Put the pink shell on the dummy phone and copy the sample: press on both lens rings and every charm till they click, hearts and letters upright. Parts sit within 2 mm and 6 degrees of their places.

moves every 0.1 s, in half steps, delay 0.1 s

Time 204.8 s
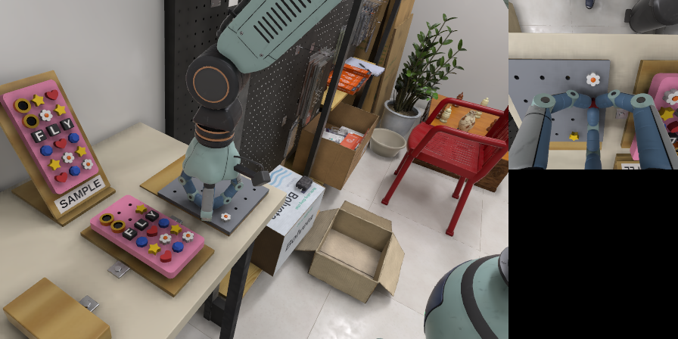C537 R496612364501600500414500448009t500488632i511506633m489506633e552486350

Rt500504498m506496496
R500498500i494497496m507496496
R500494500t500505498i493497496m508495495
R500486500t500505497i493496495
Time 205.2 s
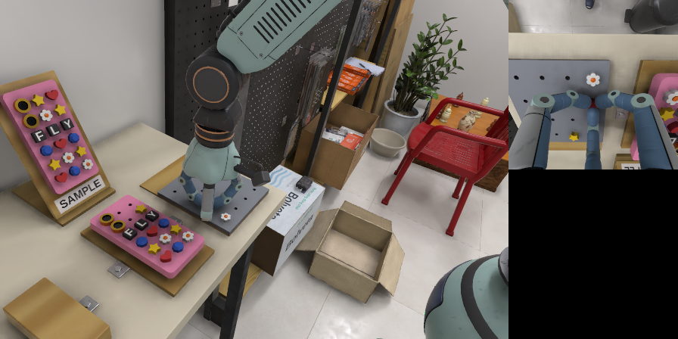C537 R495611364500600500414500448009t500488632i510506633m489506633e552485350

R498478499t500506497i492496495m509494494
R483464496t500506496i491495494m510494493
R465454492
R443458487t500507495i490495492m511493491
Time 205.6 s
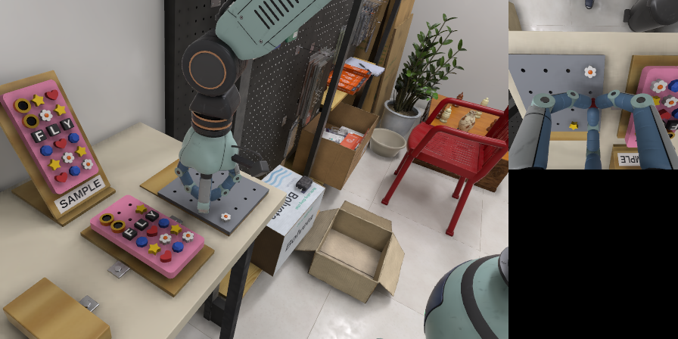C537 R493606364500600500414500448008t500488633i510506633m489506634e554484349

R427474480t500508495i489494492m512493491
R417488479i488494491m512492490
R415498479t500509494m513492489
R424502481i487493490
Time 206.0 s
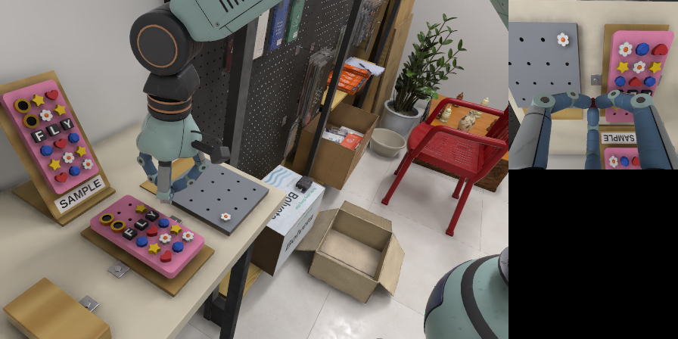C537 R477600360501600500414501449008t500488633i510506633m489506634e549488347

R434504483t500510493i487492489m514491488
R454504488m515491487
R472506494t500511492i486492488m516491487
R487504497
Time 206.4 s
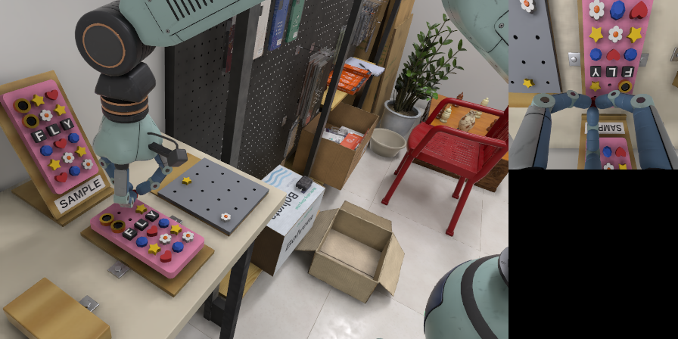C537 R465601357501600500414501449008t500488633i510506633m489506633e541498345

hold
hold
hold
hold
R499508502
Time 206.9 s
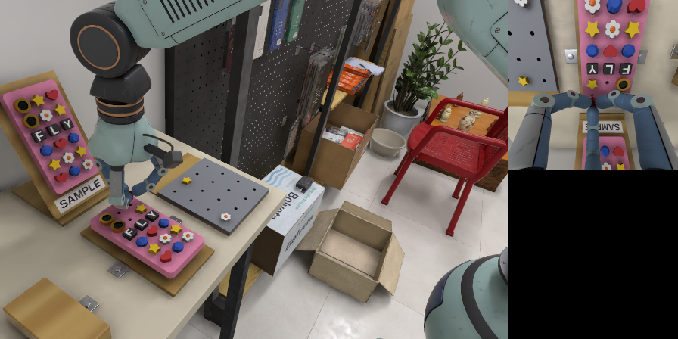C537 R464602356501600500414501449008t500488633i510506633m489506634e540499344

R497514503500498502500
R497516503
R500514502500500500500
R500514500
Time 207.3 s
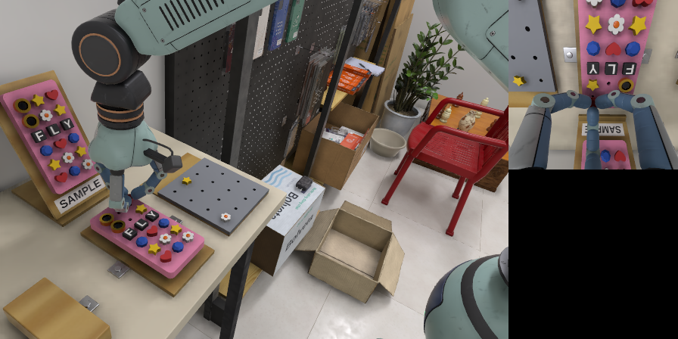C537 R463604357500600500415500448008t500488633i510506633m489506634e539500345

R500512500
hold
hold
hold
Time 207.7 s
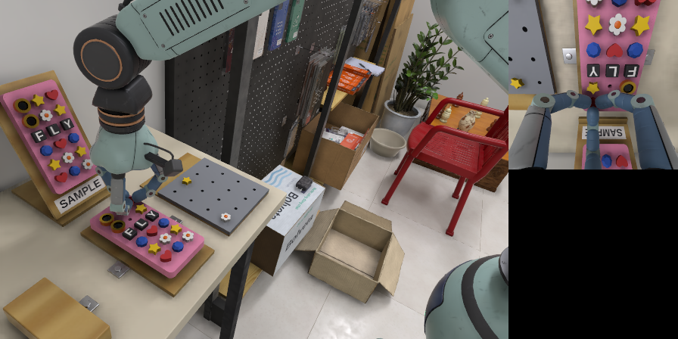C537 R464605357500600500415500448008t500488633i510506633m489506633e538501345

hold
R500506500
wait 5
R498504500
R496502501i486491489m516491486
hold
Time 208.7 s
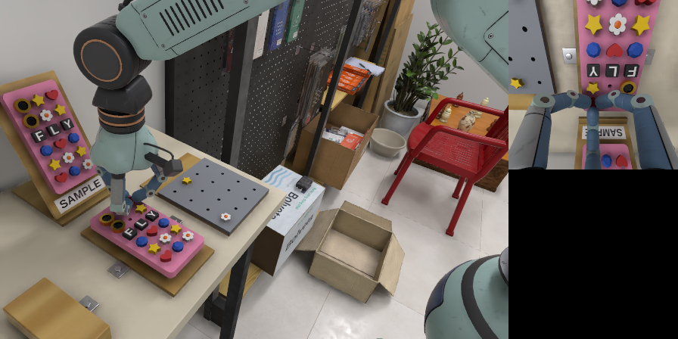C537 R464605357500600500415500448008t500488633i510506633m489506633e538501345

R498502499
hold
R500502498
R502502500
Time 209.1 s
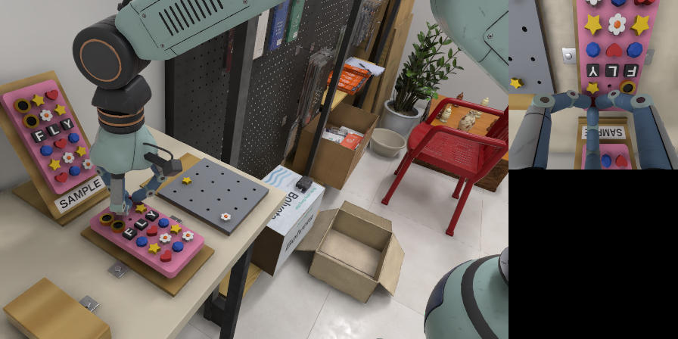C537 R464605357500600500415500448008t500488633i510506633m489506633e538501345

hold
R500502502
hold
R500502502
R499502502
R498504500
hold
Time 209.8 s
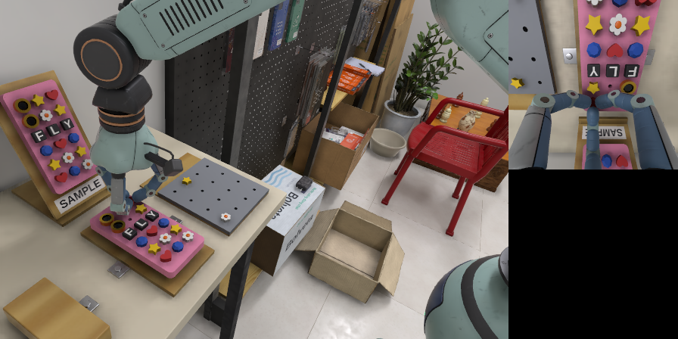C537 R464605357500600500415500448008t500488633i510506633m489506633e538501345

hold
hold
R500506500
hold
hold
R498502500
R498500500
hold
R496500501
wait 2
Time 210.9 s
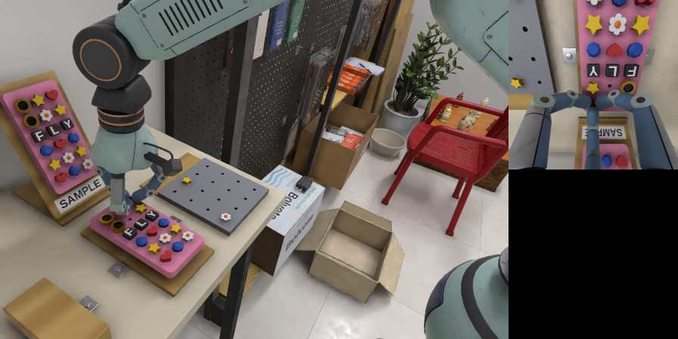C537 R464605357500600500415500448008t500488633i510506633m489506633e538501345

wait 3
R498500500t500506496i493495495m508495494
R500500500t500499500i499500500m501500500
Rt500498500i502501500m498501500
Rt500495500i504502500m496502500
R500492500t500492500i508505500m492505500
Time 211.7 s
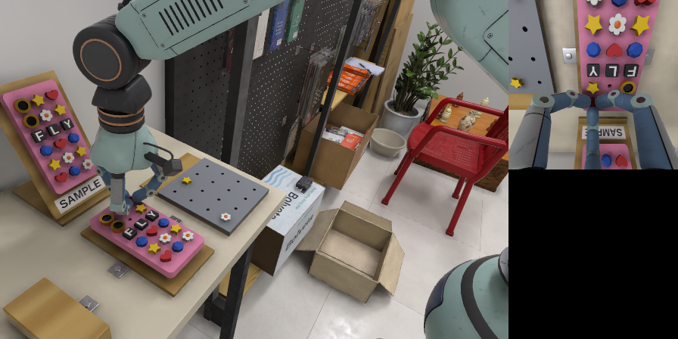C537 R464605357500600500415500448009t500487633i510506633m489506633e539501345

R502482500i507504500
R516478500500496500500m496503500
R535482502500494500500i502501500
R555490506500490500500
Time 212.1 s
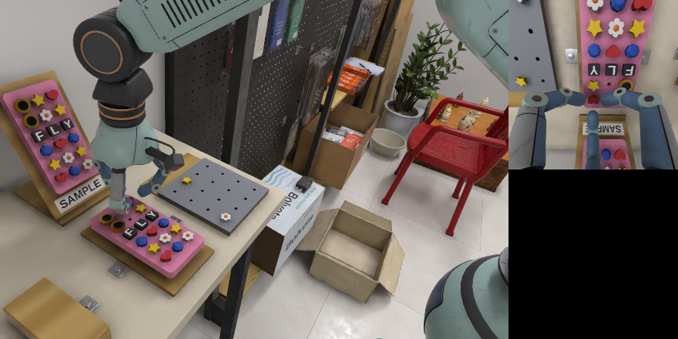C537 R465602357500600500415500447025t500479633i518510633m482510633e540498345

R571496506500486500500m500500499
R582498507500486498500
R586500508500486498500
R586506506500484500500
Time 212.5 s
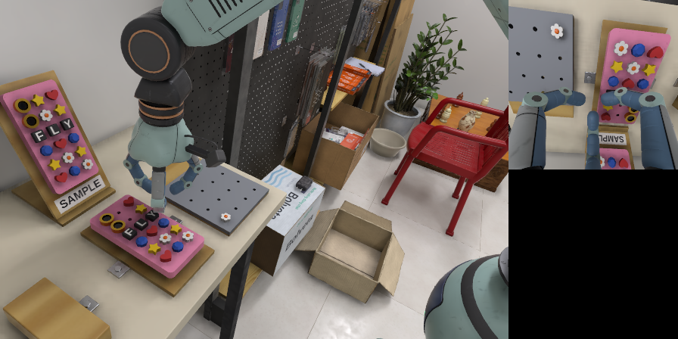C537 R479601358500600500420500440026t500479633i518511633m482510633e548488346

R583512505500484500500
R578522506500486498500
R563530506500488498500
R544530504500492498500
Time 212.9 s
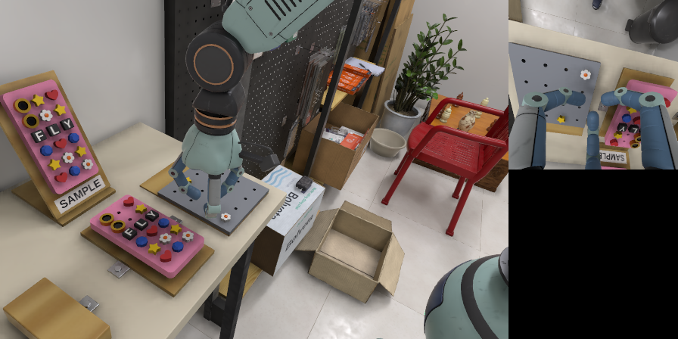C537 R497604359500600500428500431026t500479633i518511633m482510632e557480347

R527524502500496500500
R512514499
hold
R500500500
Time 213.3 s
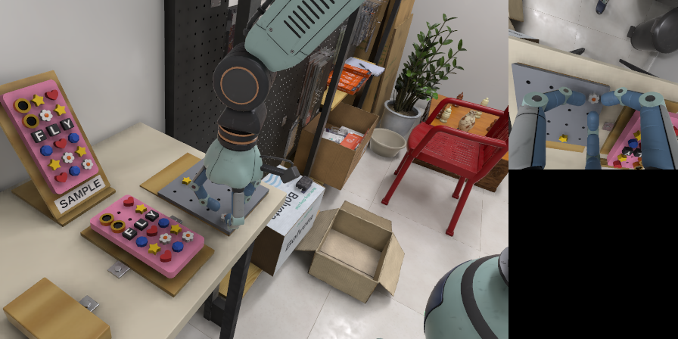C537 R504609360500600500431499428026t500479633i518511633m482510632e558479348

hold
hold
R500510500t500505500i495497500m504498500
R500520498
R500516498t500505500m504498500
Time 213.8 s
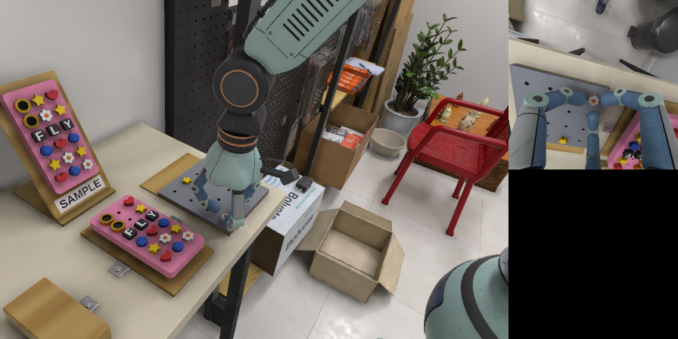C537 R504611360500600500430500428019t500482633i515509633m484509633e556481349

Rt500504500i495497500m504498500
Rt500504500i495497500m504498500
Rt500504500i495497500m504498500
Rt500501499i498499498m502499499
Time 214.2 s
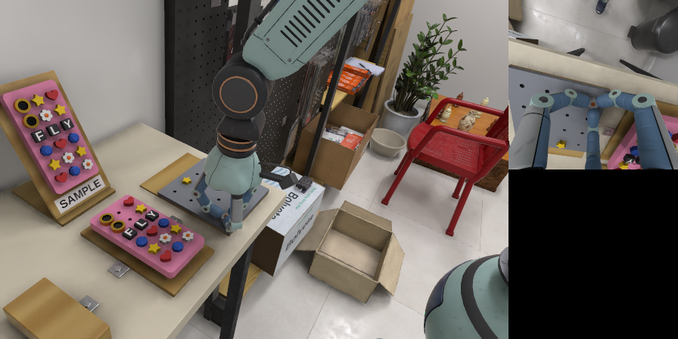C537 R504612360500600500431500428012t500486633i511507634m487508633e556481349

Rt500503497i495497495m505497496
hold
hold
R500498500
R500494500t500504497i494497496m505497496
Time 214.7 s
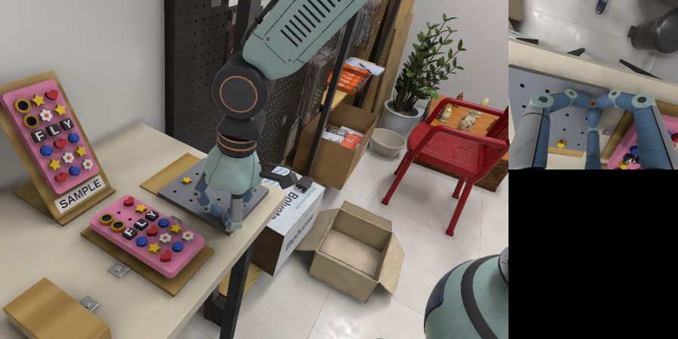C537 R504612360500600500431500428011t500486632i511506632m488507632e556481349

R500488500i494496496m506496496
R496478499
R480462494t500505497i492495495m508495495
R458452487t500506496i492495494m508495494
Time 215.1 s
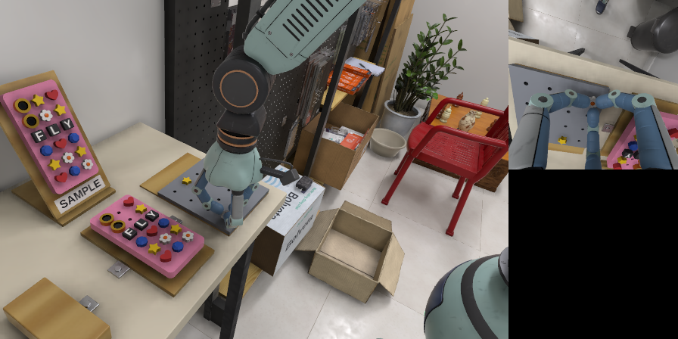C537 R503608360500600500430500428011t500486632i511506632m488507632e558479348

R432460481
R412474476t500507495i490494493m510494493
R400488470
R398496469500498500500
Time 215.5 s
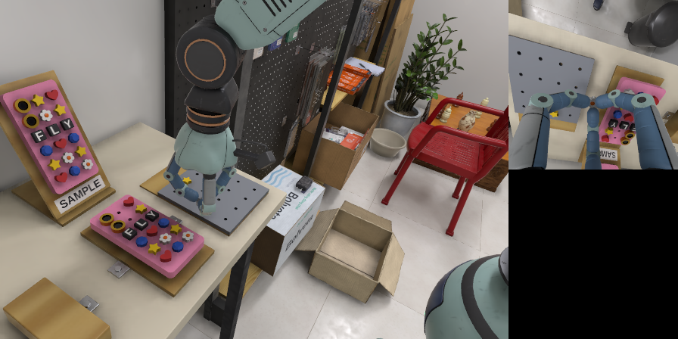C537 R488600355500600500430500428011t500486632i511506633m488507632e552484344

R407502473
R423504477
R447504484
R467506489
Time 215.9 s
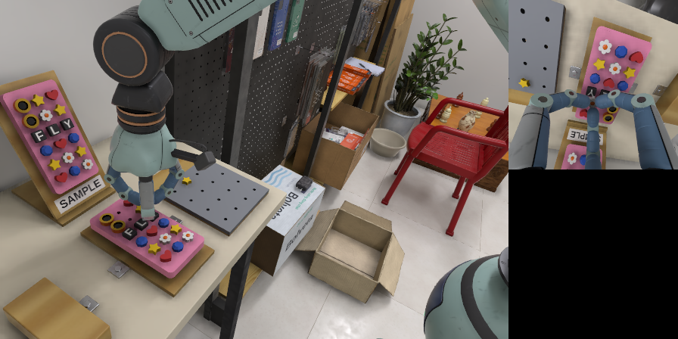C537 R471600350501600500431501428011t500486632i511506633m488507632e544492342

R485504495
hold
hold
hold
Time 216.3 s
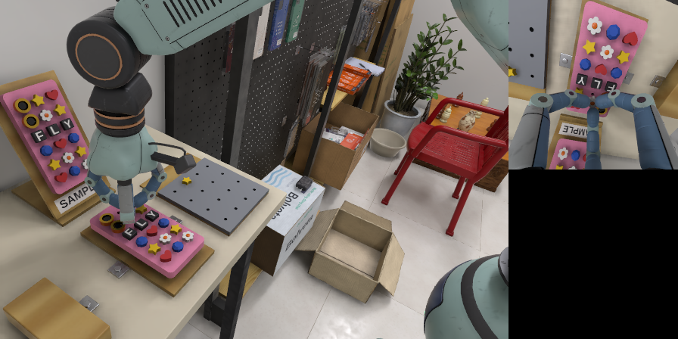C537 R466601348500600500431500428011t500486632i511506633m488507632e541496341

hold
R498508500500502500500
R498514500
R498516500500502500500
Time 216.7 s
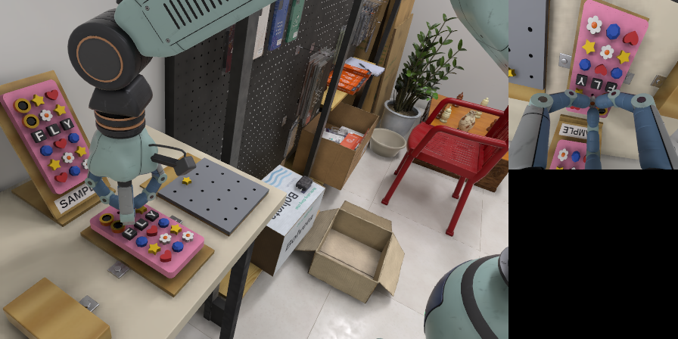C537 R466602348500600500430500428011t500486632i511506633m488507632e541496341

R500514500
R500512500
R500510502t500508495m510494492
R500506502
